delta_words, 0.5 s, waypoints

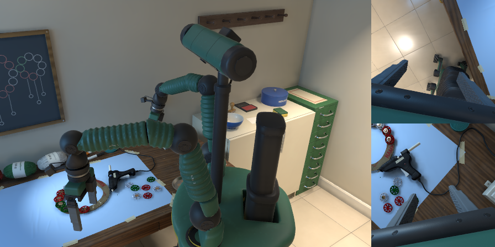R -184 806 1445, -30 95 1, 8 2 100, 70. L -313 720 767, 0 100 0, 13 0 99, 110. Base. Camera 1017, 0 46 89, 100 -1 0

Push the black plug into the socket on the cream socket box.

R right 4 down 70 away 177 tipaway 1 ccw 2 tipleft 11 L away 1 tipaway 0 B500500500
